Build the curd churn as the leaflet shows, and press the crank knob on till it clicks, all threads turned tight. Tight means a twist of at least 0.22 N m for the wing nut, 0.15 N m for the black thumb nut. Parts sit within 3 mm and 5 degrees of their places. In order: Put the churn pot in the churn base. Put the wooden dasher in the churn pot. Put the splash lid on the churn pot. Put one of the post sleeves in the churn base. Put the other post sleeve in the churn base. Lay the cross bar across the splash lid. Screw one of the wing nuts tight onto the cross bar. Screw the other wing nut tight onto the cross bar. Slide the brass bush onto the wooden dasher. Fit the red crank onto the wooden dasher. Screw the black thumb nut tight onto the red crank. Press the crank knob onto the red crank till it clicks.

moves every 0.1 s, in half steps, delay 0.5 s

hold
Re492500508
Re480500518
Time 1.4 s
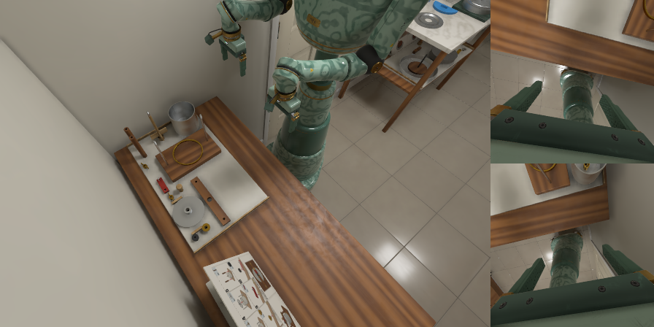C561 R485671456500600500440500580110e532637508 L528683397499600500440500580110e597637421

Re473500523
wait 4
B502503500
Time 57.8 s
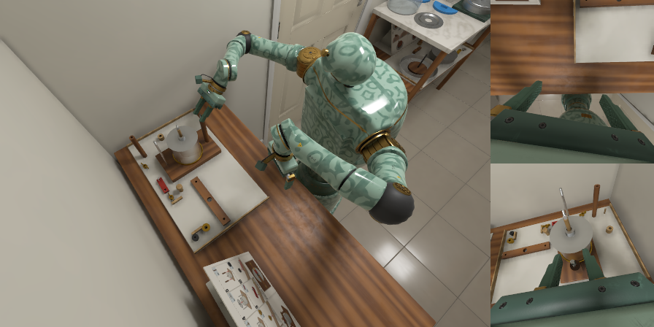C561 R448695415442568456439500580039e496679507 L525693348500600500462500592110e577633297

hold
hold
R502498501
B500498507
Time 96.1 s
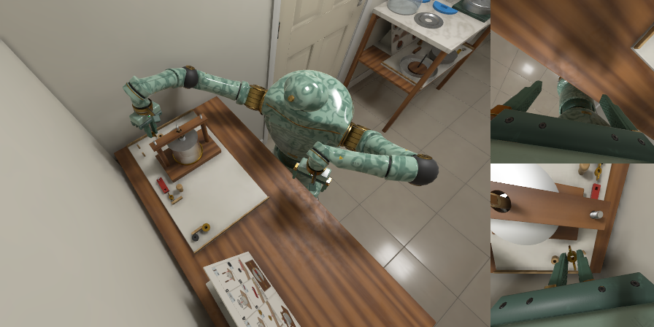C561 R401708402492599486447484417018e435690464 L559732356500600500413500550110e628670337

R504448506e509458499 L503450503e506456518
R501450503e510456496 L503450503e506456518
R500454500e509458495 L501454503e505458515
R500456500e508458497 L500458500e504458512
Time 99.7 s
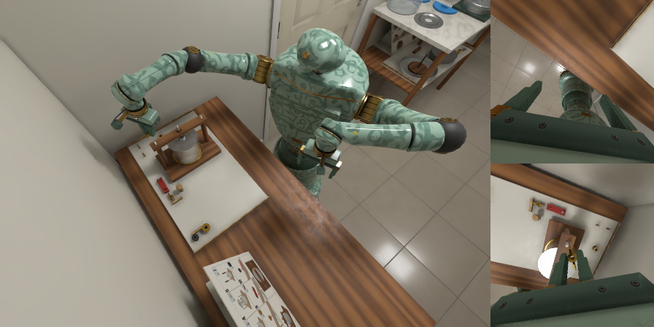C561 R408687387493600502409493541018e447654445 L559702356500600500413500550110e630640347

hold
hold
R499502502
R497508501
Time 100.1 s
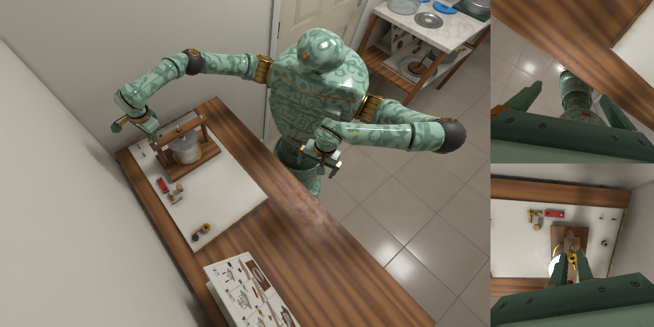C561 R409692385495600503420495560018e447655444 L559702356500600500413500550110e630640347

R497510501
R500510500
R502510501
R502498501
hold
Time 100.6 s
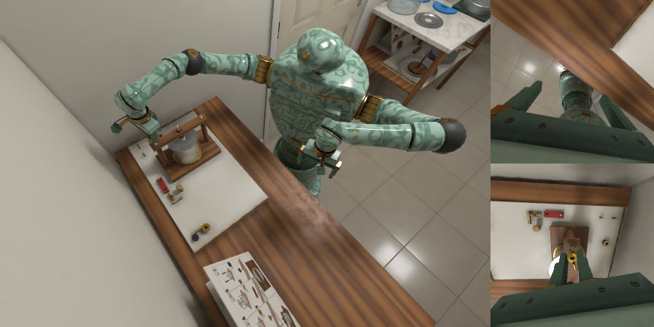C561 R409693385495600503421494561018e447655444 L559702356500600500413500550110e630640347

hold
hold
hold
hold
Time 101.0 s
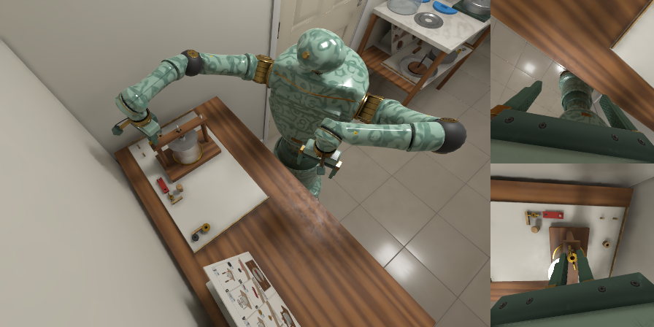C561 R409695385495600503421494561018e446656445 L559702356500600500413500550110e630640347

R501496503
R501492503
R501492503499502502500
R500496500
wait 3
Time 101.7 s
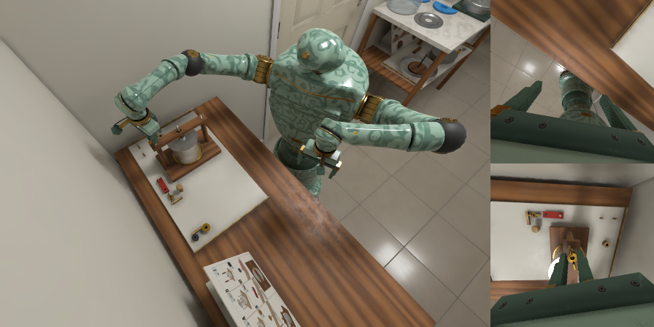C561 R409694385495600503421494561018e446656445 L559702356500600500413500550110e630640347

hold
R501500503
R501502503
R502504501
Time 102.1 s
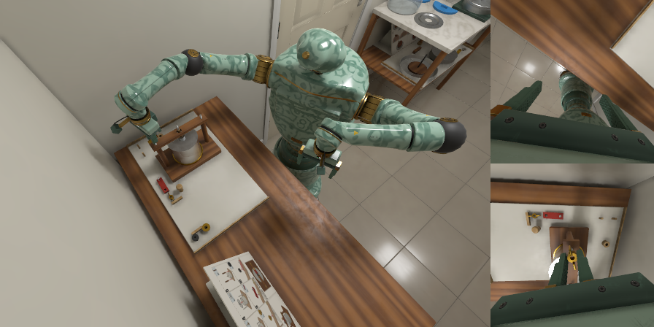C561 R409693385494600503421494562018e447655445 L559702356500600500413500550110e630640347

R502508501
R502510501
R502498501
hold
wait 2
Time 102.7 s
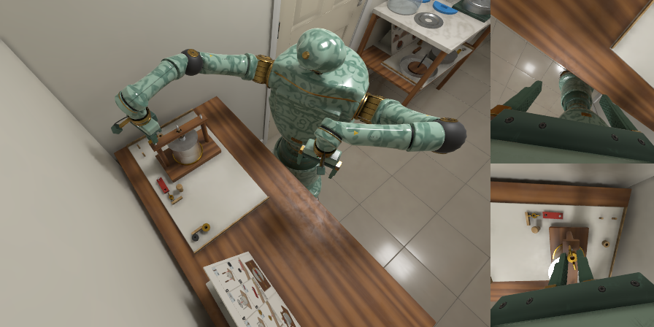C561 R409694385494600503421494561018e446656445 L559702356500600500413500550110e630640347

hold
hold
R501496503
R501494503
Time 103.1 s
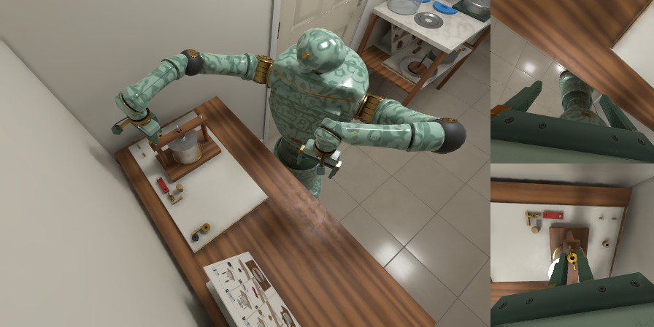C561 R409694385494600503421494561018e446656445 L559702356500600500413500550110e630640347

R499494502
hold
hold
R502500501498500499500
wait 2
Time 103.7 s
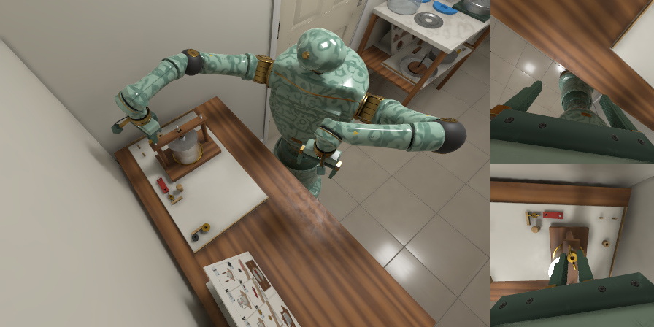C561 R409694385494600503421494562018e446655445 L559702356500600500413500550110e630640347

hold
R500502500501500498500
R498506499
R498510499503500499500
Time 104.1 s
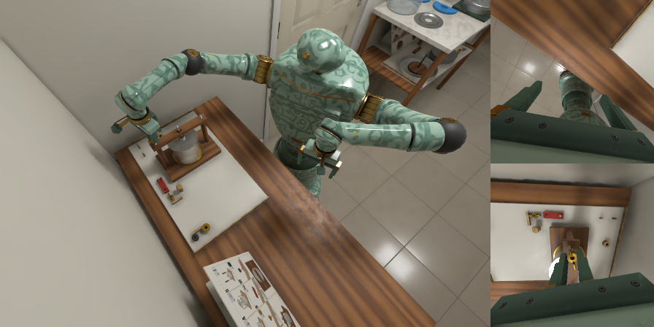C561 R409694385495600502421495562018e446655445 L559702356500600500413500550110e630640347

R500510500
R502510501
R501510503
R499510502
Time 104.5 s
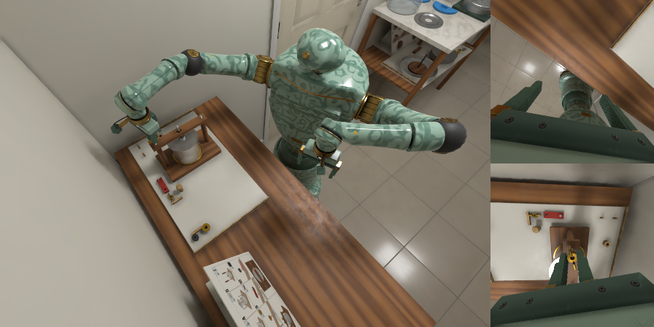C561 R409694385496600502421495562018e446656445 L559702356500600500413500550110e630640347

R500508500
R501506503
R500498500
hold
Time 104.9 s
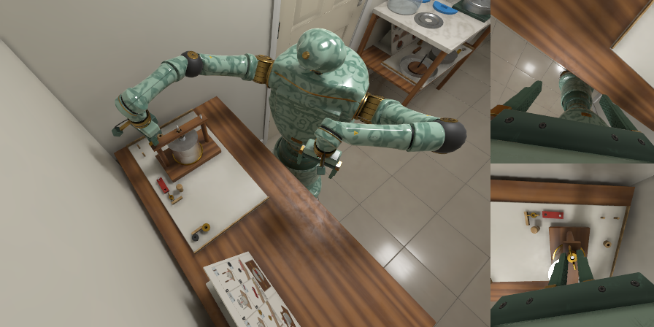C561 R408697385496600503421495562018e446657444 L559702356500600500413500550110e630640347

hold
hold
hold
hold
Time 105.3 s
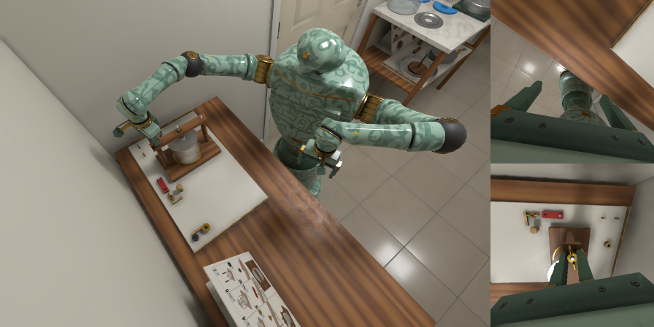C561 R408698385496600503421495561018e446658445 L559702356500600500413500550110e630640347

R499500502498548499500e500502496
R499500502498598499500e500506489
R499500502500614500500e501508487
R499500502500614500500
R501500503500612500500e500506496
R501500503500612500500
R501500503498612499500
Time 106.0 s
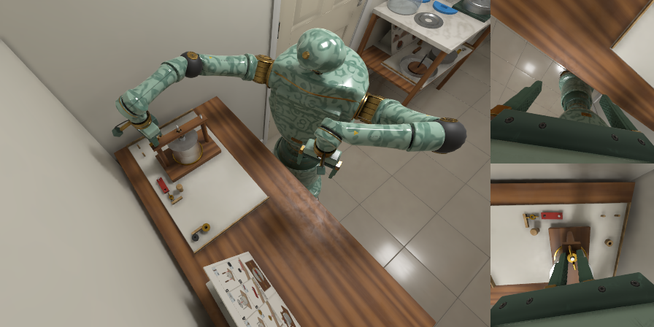C561 R408698385497600503431496573018e446658444 L559702356500600500413500550110e630640347

R501500503500606500500
R501500503501566498500
R501500503501522498512
R499500502500504500500
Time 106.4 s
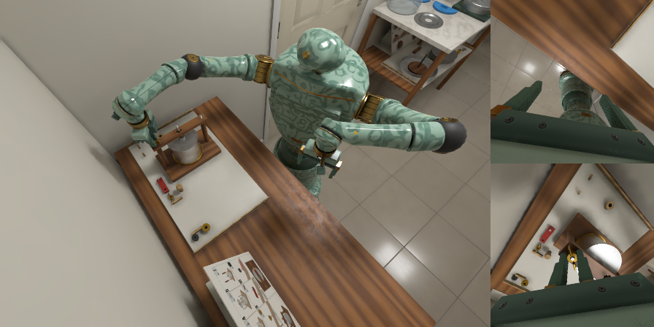C561 R408698385502600504511496599018e446659442 L559702356500600500413500550110e630640347

hold
hold
R502496501
R502480501498500506500
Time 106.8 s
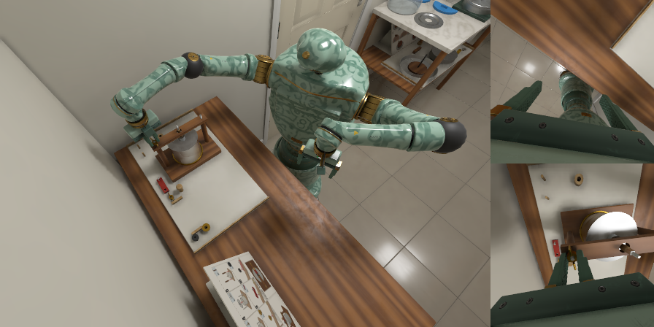C561 R409698385505600501573496568018e446657443 L559702356500600500413500550110e630640347

R501466498495500511500
R489474489
R479490478499500502470
R477502477e518524447
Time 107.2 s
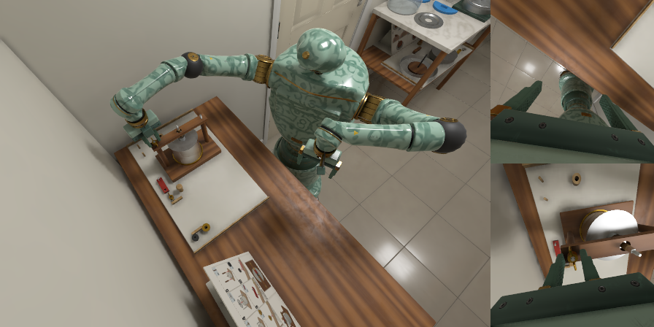C561 R408698385505600501575496566030e446657443 L559702356500600500413500550110e630640347

R485506485e512522462
R493512495e504514486
R498514504499496502500e489508511
R494510519499484502500e478510537
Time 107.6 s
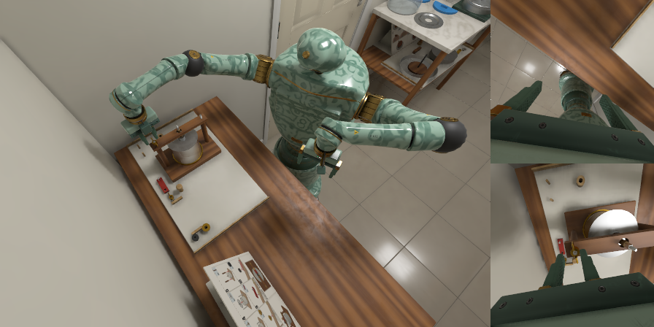C561 R407693384500600499575501566027e447655443 L559702356500600500413500550110e630640347

R489504537500472500500e478504549
R501500546500466500500
R519498543500466500500
R535498530500466500500
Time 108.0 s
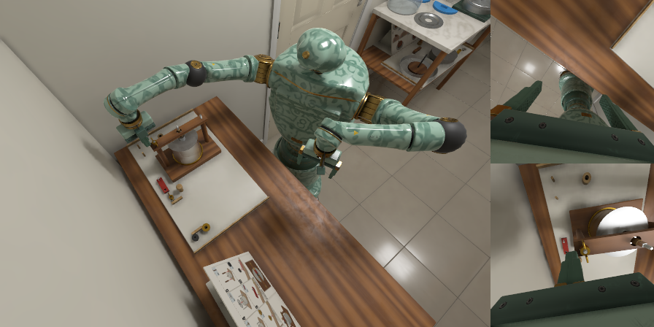C561 R404695381500600499574501567000e450659434 L559702356500600500413500550110e630639347

R543498516500464500500
R545498497501464498500
R541500480501466498500
R530500465501466498500
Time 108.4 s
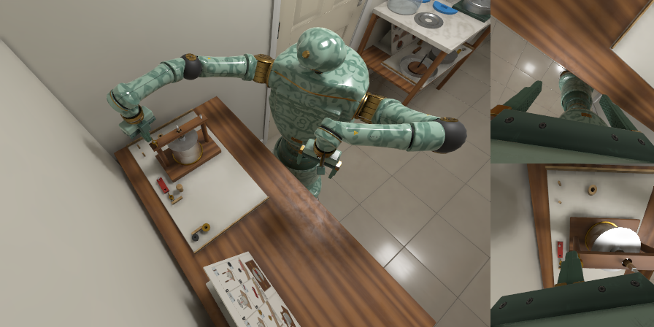C561 R403696387499600498561502579000e445660444 L558702356500600500413500550110e630639347

R514498456501466498500
R492498456500466500500
R476498460500464500500
R462500476500464500500
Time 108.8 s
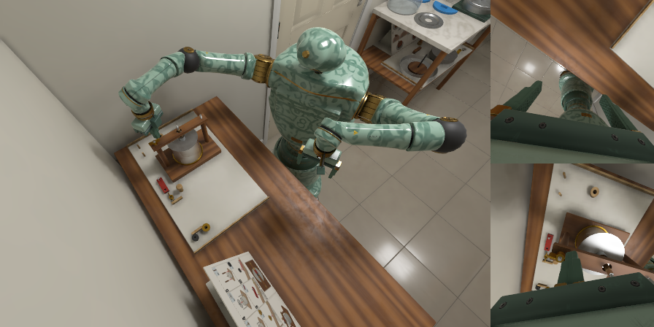C561 R412696390499600498535502594000e442660454 L558702356500600500413500550110e630639347

R457500495499466502500
R458500517499466502500
R465502533499466502500
R479500541499466502500
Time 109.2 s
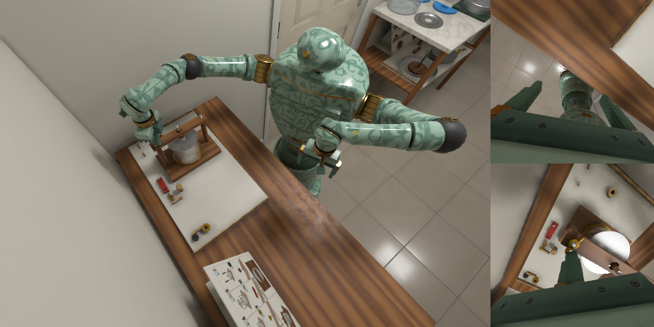C561 R413696381500600499509501600000e444661446 L559702356500600500413500550110e630639347

R495500548499466502500
R517498544499466502500
R531498535500466500500
R543498516502466501500e491500544
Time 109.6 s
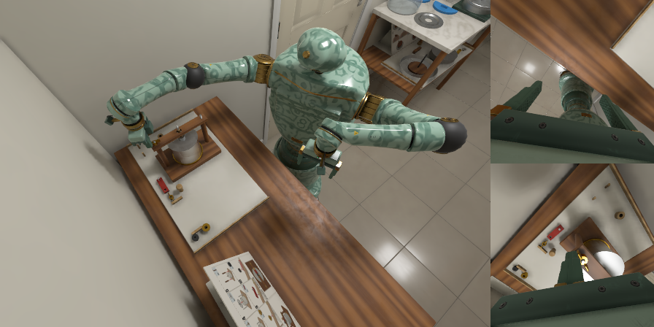C561 R405696380500600499485501599000e448663436 L559702356500600500413500550110e630639347

R548498498502466501500e497494523
R543500481501464498500
R530500465501464498500
R514498456501466498500
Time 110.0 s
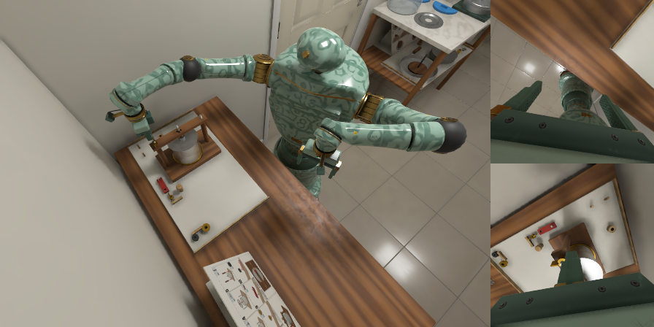C561 R404697389499600498459502591000e442665448 L558702356500600500413500550110e630639347

R497498455500466500500
R477498462498466499500
R463500474498466499500
R457502493499466502500
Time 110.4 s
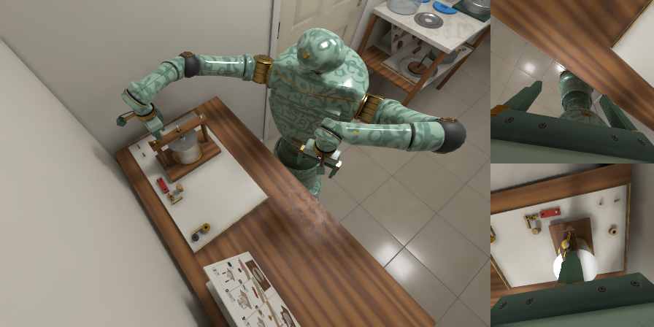C561 R413697388499600498434501575000e441665453 L558702356500600500413500550110e630640347

R458500513501466503500
R465500531501466503500
R477500540499464502500
R496500546499464502500
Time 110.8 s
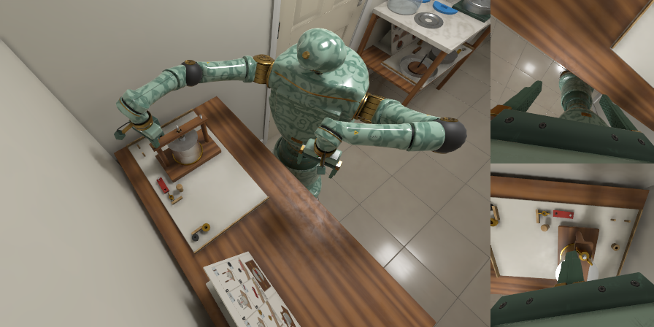C561 R411696380500600498416501555000e444665442 L559702356500600500413500550110e630640347

R514500545499466502500
R531500535500466500500
R544498518500466500500
R546500498501466498500
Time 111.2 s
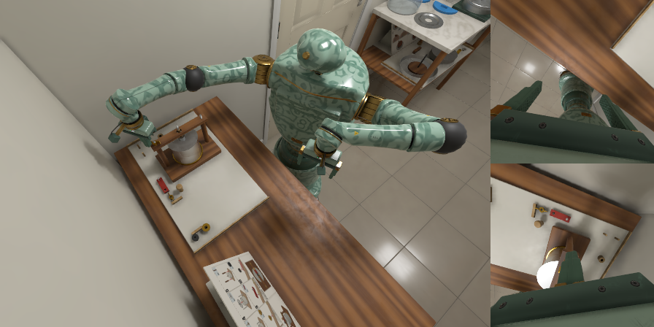C561 R404697382500600499406501534000e446666436 L559702356500600500413500550110e630640347

R544500482501466498500
R531498467500466500500
R516498457500464500500
R496498453501464498500
